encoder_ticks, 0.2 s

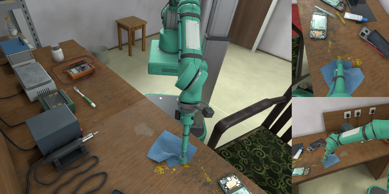R joints -93 14 69 39 -10 38 135, 21 726 -7, -2 43 -90, 79 56 25, 40. Torso joints 467. Camera 136 1080 609, 5 -75 -66, -100 -8 2
990,2204,2832,2492,1935,2485,3584,40,467

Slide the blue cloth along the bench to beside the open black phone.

991,2204,2835,2492,1944,2478,3575,40,467
